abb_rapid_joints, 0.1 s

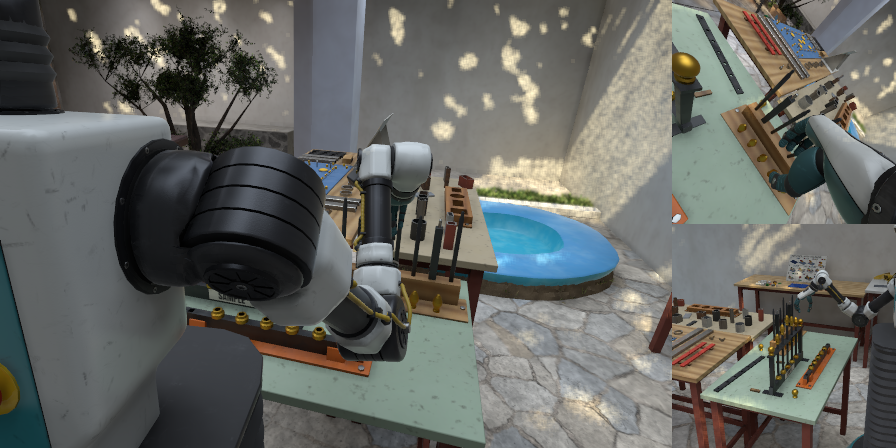R joints 38 19 103 24 -100 -9, 565 -312 230, 1 -7 -100, 97 25 -1, 41, tips 15 19 124, 21 74 125, 4 75 125, -12 74 122, -27 77 109. Torso joints 317. Base. Camera -254 -275 585, 92 9 -38, 11 -99 4
MoveAbsJ [38.2,18.6,103.0,24.3,-100.2,-8.9], vmax, fine, tool0;
g_MoveTo 40.6;
Set_thumb [15.1,19.2,124.5];
Set_index [20.8,74.1,125.5];
Set_middle [4.4,75.5,125.2];
Set_ring [-12.2,74.2,121.7];
Set_little [-27.4,76.8,109.1];
Set_torso [316.7];
Set_base [0.0,0.0,0.0];

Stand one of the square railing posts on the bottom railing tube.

MoveAbsJ [46.2,19.3,92.8,19.4,-98.4,-9.5], vmax, fine, tool0;
g_MoveTo 39.2;
Set_thumb [15.1,19.8,124.5];
Set_index [20.8,73.6,125.5];
Set_middle [4.4,74.2,125.2];
Set_ring [-12.3,74.1,121.8];
Set_little [-27.3,76.6,109.1];
Set_base [0.0,-0.1,0.0];
